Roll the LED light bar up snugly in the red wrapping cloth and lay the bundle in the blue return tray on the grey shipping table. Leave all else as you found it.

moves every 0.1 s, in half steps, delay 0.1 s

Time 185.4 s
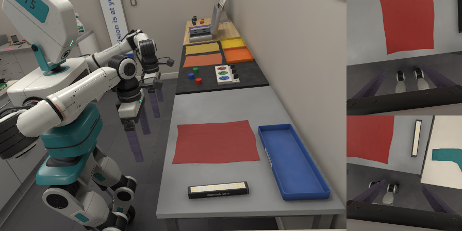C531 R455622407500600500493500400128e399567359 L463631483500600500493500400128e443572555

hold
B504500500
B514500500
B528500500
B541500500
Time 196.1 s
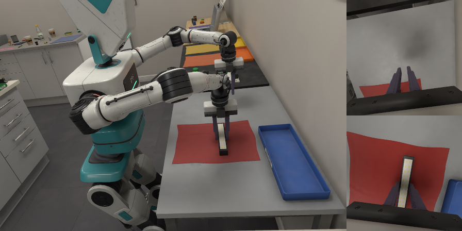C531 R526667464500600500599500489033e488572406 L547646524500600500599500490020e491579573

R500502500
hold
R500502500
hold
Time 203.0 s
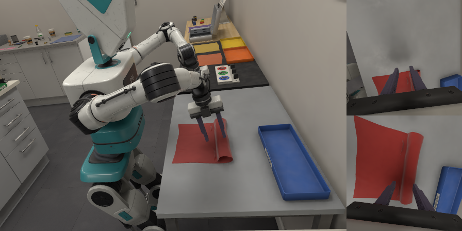C531 R521658457513599498599487490060e483565394 L515646518516599498598484490038e478574590

R530512546504500524500 L499466592503500527500
R520516530502500514500 L500476564504500518500
R511514514 L500488535504498510500
R506504503500500500500 L500496514503498506500
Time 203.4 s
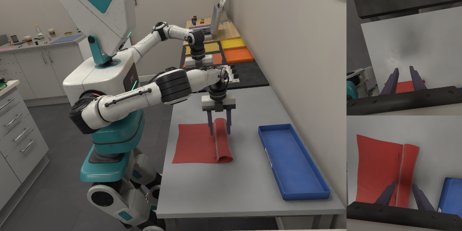C531 R525661464500600500599500490060e488572403 L515640533501600499599499490038e472574595

R503500500
hold
L501500501501500499500
R503512500
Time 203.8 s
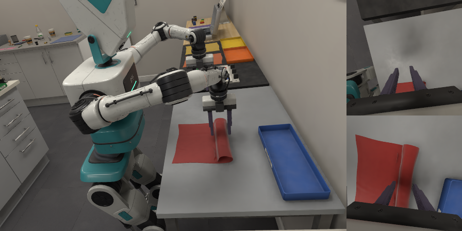C531 R525661465500600500599500490060e488572403 L515640533500600500600500490038e472574595

R507532499500500500462 L500500500
R507532499
R503516497
hold
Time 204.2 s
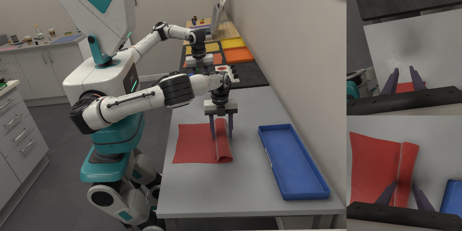C531 R527666464500600500599500490041e489575404 L515640533500600500600500490038e472574595

hold
hold
hold
R504496499500500492500e496482501
R513488499499500479500
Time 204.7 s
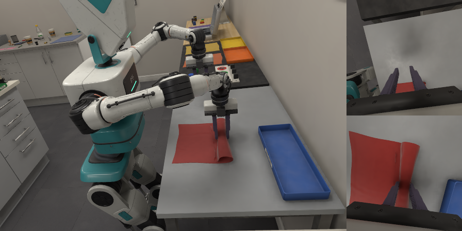C531 R527666464502600500599498490036e488574404 L515641533500600500600500490038e472575595

R523484498495500460500
R530484497493500443500
R533488497493500432500
R535494497492500428500
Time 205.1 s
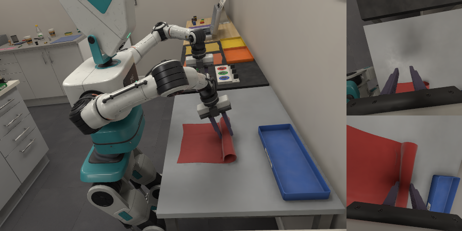C531 R533663463542590495590457491036e485563406 L515640533500600500600500490038e472575595

R534500498493500432500e508504553
R533502500496500440500e525556529
R523502501498500458500e525568506
R510502502499500479510e516550499
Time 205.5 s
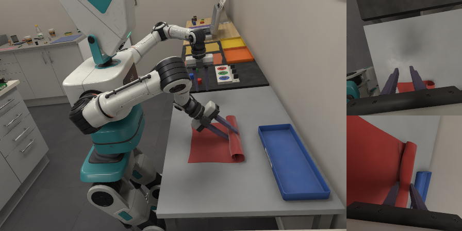C531 R539664463577563492563422494036e489570413 L515640533500600500600500490038e472575595

R504504502500500492503 L500500500
R503504500500500497507
R496502498500500511500
R483502500501500530511
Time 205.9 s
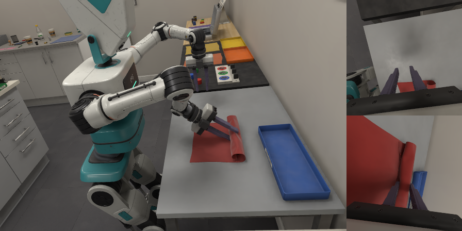C531 R539664463578562492562422494039e489572412 L515640533500600500600500490038e472574595

R473502501503500538500
R465504503505500540508
R477492502504500545500
R496474501506500553500
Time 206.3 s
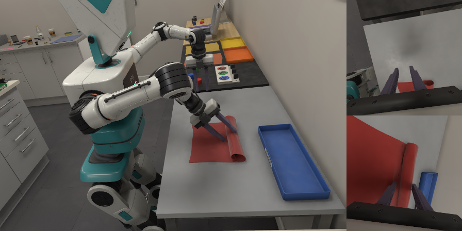C531 R534663463556583493582444492055e487567405 L515640533500600500600500490038e472574595

R511468500505500558500
R518478499507500562500
R517492500507500560500
R513500502506498547500
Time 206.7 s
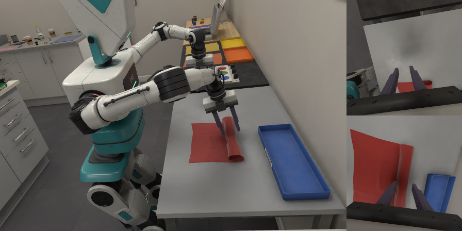C531 R537658463514599498598486489055e488572404 L515640533500600500600500490038e472574595

R507502502503498530500
R503502500503500511500
hold
hold
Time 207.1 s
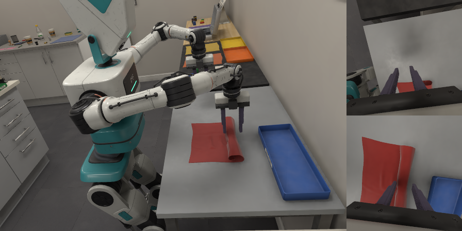C531 R538659463500600500599500490055e490577407 L515640533500600500600500490038e472574595

hold
R493498501
R484502501500500500497
R489522500
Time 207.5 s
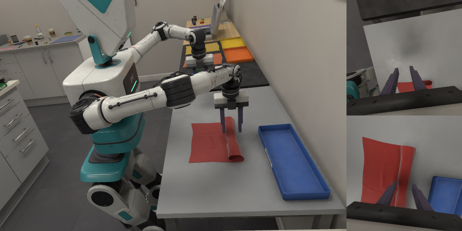C531 R536659463500600500599500490055e490577406 L515640533500600500600500490038e472574595

R497538500e504514504
R499530501499500501465e501508507
hold
hold
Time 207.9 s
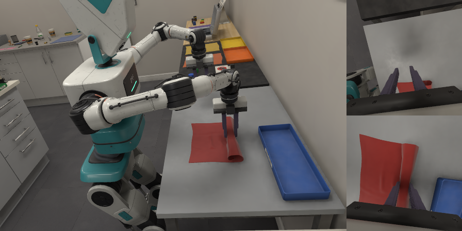C531 R535664464500600500599500490030e490579407 L515641533500600500600500490038e472575595

R501498499500500497500
R506494497499500487500
R511488497498500474500
R517486498496500455500
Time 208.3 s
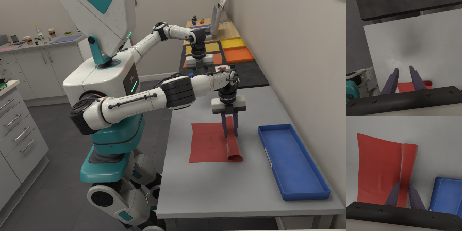C531 R537663463510599499599490490030e489576404 L515640533500600500600500490038e472575595

R523488498493500438500
R524492496492500430500
R523498498492500430500
R521504499495500436500
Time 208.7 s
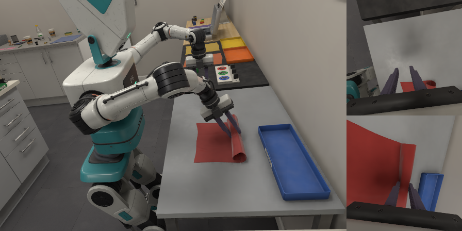C531 R542662462558581493581441492030e486566406 L515640533500600500600500490038e472575595

R520504501497500448500
R513504502500500467500e515540516
R506506503499500484510e511534500
R503506500499500496504
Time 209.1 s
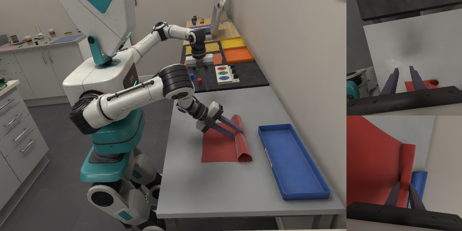C531 R545663463578562492561421493030e489573411 L515640533500600500600500490038e472574595

R500504500
R492504500501500507500
R482500501502500514500
R473498501501500524500
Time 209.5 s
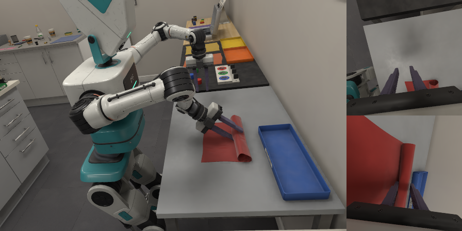C531 R543664463575565492565424493034e489572410 L515641533500600500600500490038e472574595

R474494502502500534527
R490488501504502551500e492502447
R503480500507502568500e500540442
R513482499509500571500e509560469
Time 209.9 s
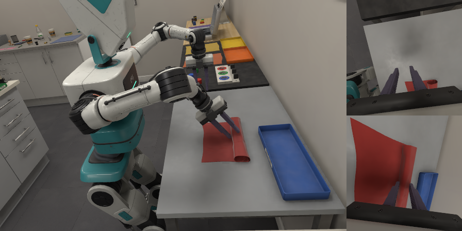C531 R540661463546588494588453490049e488574400 L515640533500600500600500490038e472575595

R517488498507498565500e514554509
R516498499505498555500e516542540
R513506502506498544500
R508520500503500527500
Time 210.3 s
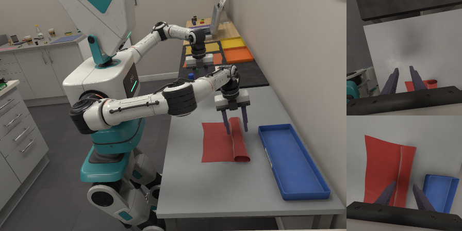C531 R543660463504600499599496490061e491584407 L515640533500600500600500490038e472574595

R503534500501500510462
R501532499
hold
hold
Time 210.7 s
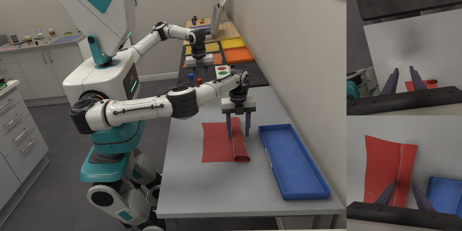C531 R544666463499600500599501490061e492588409 L515640533500600500600500490038e472574595

hold
hold
hold
R501498499499500493500
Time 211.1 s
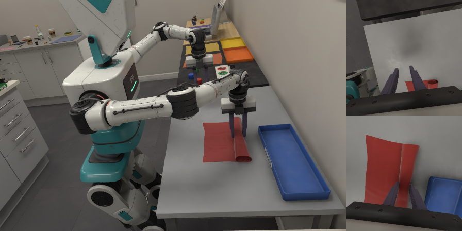C531 R544665463500600500599500490036e492588409 L515640533500600500600500490038e472574595

R503492500498500480500
R506488497495500463500
R507486499494500447500e486450459
R506488500495500436500e485450470
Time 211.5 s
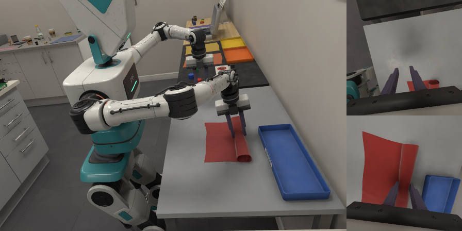C531 R545664462528596496596472490036e489581401 L515640533500600500600500490038e472575595

R503492500492500430500e492470488
R500498500493500432500e501494510
R503502503495500439500
R503504503497500453500
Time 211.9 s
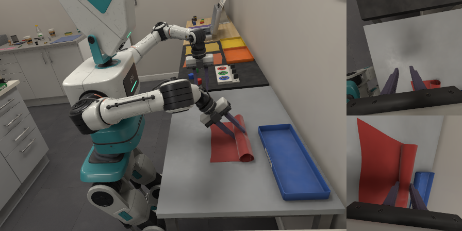C531 R545663462571569492569428493036e489579403 L515640533500600500600500490038e472575595

R503502503498500474500
R501504501500500492510
R501504501500500497504
R494502500500500508508
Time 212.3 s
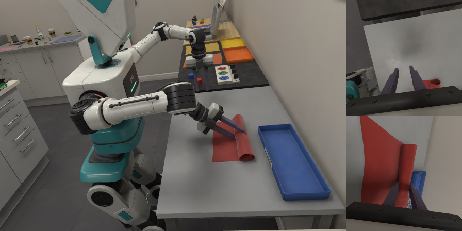C531 R546664462580560492559420494036e490582405 L515640533500600500600500490038e472574595

R486500500502500526500
R476498501503500535508
R467500503503500538500
R474492502504500543507
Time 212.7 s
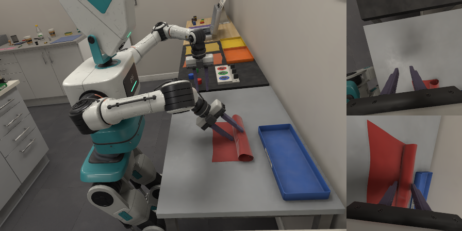C531 R541664463564577493576436492048e489578401 L515640533500600500600500490038e472575595

R493476498504500551500
R508468500505500555500
R516478502507500560500
R517490500505500558500
